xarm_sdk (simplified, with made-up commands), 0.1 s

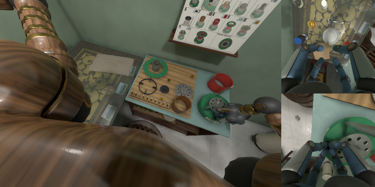R 427 -466 863, 0 -1 -100, 85 -53 1, 13, tips 0 -16 179, 16 -1 179, 1 16 179, -15 2 178. L -7 733 1210, 0 0 -100, 88 -47 0, 50, tips 0 35 179, 35 0 178, 0 -35 178, -34 0 178. Base. Camera 89 24 1557, 39 16 -91, 37 -93 0
right.set_servo_cartesian([427.0, -466.4, 863.2, 179.7, 0.2, 57.9])
right.set_gripper_position(56)
right.move_thumb(0.0, -16.1, 178.8)
right.move_index(16.1, -0.6, 179.1)
right.move_middle(1.1, 16.4, 179.2)
right.move_ring(-14.6, 1.7, 178.5)
left.set_servo_cartesian([-7.3, 732.9, 1210.5, 180.0, 0.0, 62.2])
left.set_gripper_position(218)
left.move_thumb(0.0, 35.2, 178.7)
left.move_index(34.5, 0.0, 178.5)
left.move_middle(0.0, -34.5, 178.5)
left.move_ring(-34.5, 0.0, 178.5)
base.move(0.0, 0.0, 0.0)

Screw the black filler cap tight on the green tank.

right.set_servo_cartesian([426.0, -466.3, 861.4, 180.2, 0.0, 42.1])
right.set_gripper_position(48)
right.move_thumb(0.0, -15.6, 179.0)
right.move_index(14.1, 1.1, 178.2)
right.move_middle(0.3, 14.4, 178.2)
right.move_ring(-18.6, -3.3, 180.5)
left.set_servo_cartesian([-7.4, 732.9, 1210.6, 180.0, 0.0, 62.2])
left.set_gripper_position(220)
left.move_index(34.9, 0.0, 178.6)
left.move_middle(0.0, -34.9, 178.6)
left.move_ring(-34.9, 0.0, 178.6)
base.move(-0.1, 0.1, 0.0)
